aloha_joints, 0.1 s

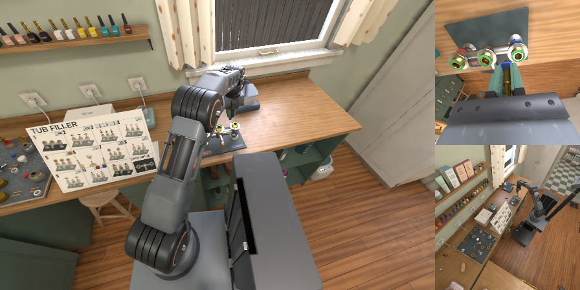R joints 115 47 64 0 69 -37, -183 -527 189, 0 1 -100, -98 -20 0, 14. Torso joints 579. Base. Head -95 52. Camera -67 91 739, -5 -61 -79, -100 9 0
[2.003, 0.829, 1.121, 0.000, 1.199, -0.638, 0.15, 0.579, 0.000, 0.000, 0.000, -1.657, 0.906]

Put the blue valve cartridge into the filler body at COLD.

[2.035, 0.873, 1.101, -0.002, 1.171, -0.672, 0.00, 0.579, 0.000, 0.000, 0.000, -1.654, 0.907]
